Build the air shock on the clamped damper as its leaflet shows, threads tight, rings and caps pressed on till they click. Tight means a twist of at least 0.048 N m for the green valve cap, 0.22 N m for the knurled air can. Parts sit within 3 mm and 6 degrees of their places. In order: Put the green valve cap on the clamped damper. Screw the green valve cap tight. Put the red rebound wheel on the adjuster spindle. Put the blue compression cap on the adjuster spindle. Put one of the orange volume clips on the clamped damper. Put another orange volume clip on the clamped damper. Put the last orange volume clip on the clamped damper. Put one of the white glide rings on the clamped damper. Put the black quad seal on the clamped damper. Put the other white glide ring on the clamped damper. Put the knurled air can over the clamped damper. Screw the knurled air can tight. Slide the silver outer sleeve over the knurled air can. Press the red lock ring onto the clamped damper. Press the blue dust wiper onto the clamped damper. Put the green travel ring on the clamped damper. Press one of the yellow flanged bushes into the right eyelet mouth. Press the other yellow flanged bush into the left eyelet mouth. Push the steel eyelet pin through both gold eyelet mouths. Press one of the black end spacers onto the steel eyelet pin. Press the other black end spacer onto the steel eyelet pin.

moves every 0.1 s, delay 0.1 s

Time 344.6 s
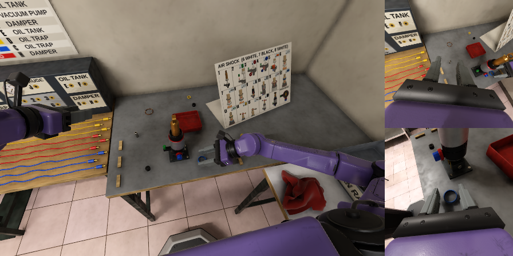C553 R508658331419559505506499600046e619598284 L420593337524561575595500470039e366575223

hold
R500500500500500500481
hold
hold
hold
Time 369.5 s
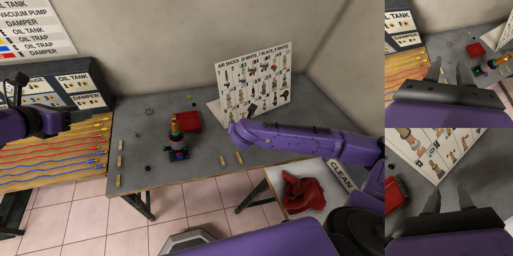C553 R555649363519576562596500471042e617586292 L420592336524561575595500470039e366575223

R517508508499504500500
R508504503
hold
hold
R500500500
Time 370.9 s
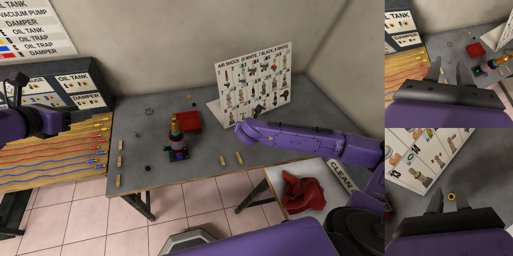C553 R559655364521577561594500467030e617586292 L420592337524561575595500470039e366575223

R501518500
R501515500
R500510500
R500505500
hold
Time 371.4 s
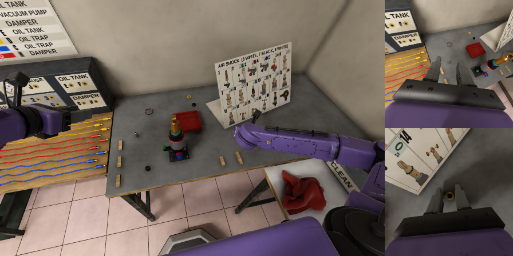C553 R560659364521577561595500468030e617588292 L420592337524561575595500470039e366575223

hold
R500500500500500500481
hold
hold
hold
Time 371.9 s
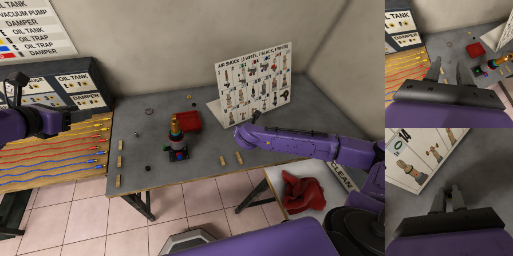C553 R560660364521577561595500468019e617588292 L420592337524561575595500470039e366575223

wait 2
R500495500
R499490499499500501500
R495480498499501504500e504497495
R488471496498502509500
R478464491496505517500
R467459488494506525500
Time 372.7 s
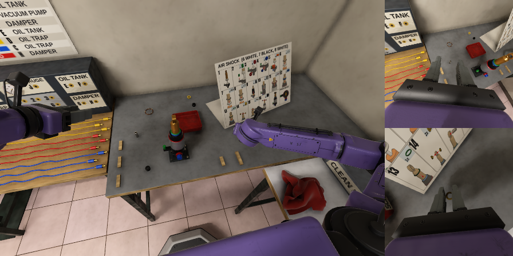C553 R557652363515579559594507466019e618586290 L420593337524561575595500470039e366575223

R457457484492508531500
R451456482489509535500
R448455481487510537500
R447454480484511537500
R447454480482511537500
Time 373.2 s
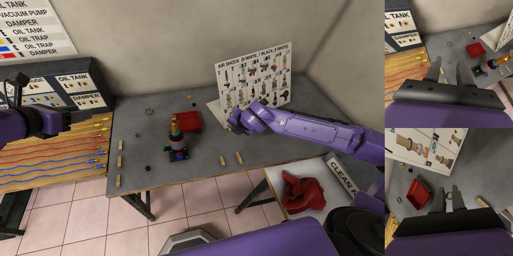C553 R536632356480587546574544449019e620582289 L420593337524561575595500470039e366575223

R446453479480511536500
R446453479478511535500
R447452479475510533500e491506512
R447452479473510532500
R448452479471509530500
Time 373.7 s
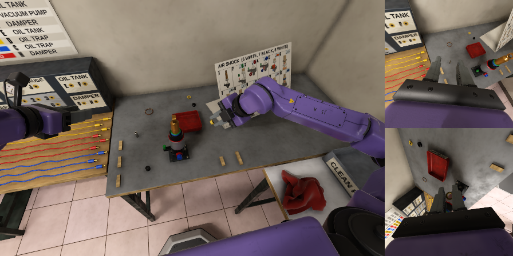C553 R515614347446581524541550424019e617582293 L420593337524561576595500470039e366575223

R448453479471508529500
R450455480471507526500
R456464483474505522500
R464474487479504517500
R474487492486502511500e489506510
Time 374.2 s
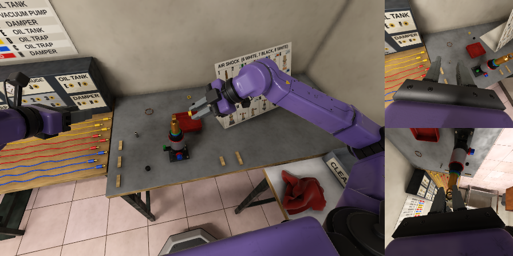C553 R498599341425566505522532408019e610586301 L420593337524561576595500470039e366575223

R484496496492502507500e493501506
R492501499e497498503
hold
hold
R500500500500500500500
